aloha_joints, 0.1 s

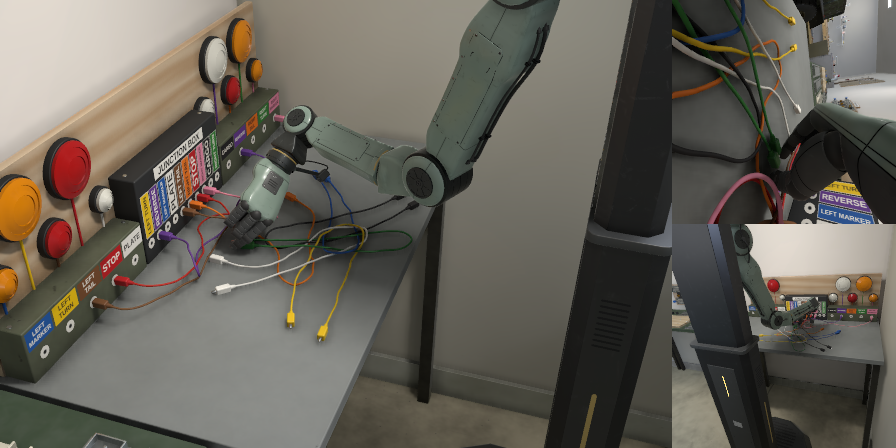R joints 24 14 79 52 -93 -143, 604 -36 20, 61 20 -77, -31 95 0, 10, tips 20 35 149, 21 77 150, 8 52 90, -13 49 80. Torso joints 761. Base. Camera -56 1116 880, 30 -79 -54, -94 -35 -1
[0.417, 0.242, 1.379, 0.911, -1.619, -2.497, 0.09, 0.020, 0.035, 0.149, 0.021, 0.077, 0.150, 0.008, 0.052, 0.090, -0.013, 0.049, 0.080, 0.761, 0.000, 0.000, 0.000]

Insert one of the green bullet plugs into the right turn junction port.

[0.432, 0.220, 1.408, 0.913, -1.636, -2.499, 0.09, 0.020, 0.036, 0.148, 0.021, 0.076, 0.149, 0.008, 0.052, 0.090, -0.013, 0.048, 0.079, 0.761, 0.000, 0.000, 0.000]
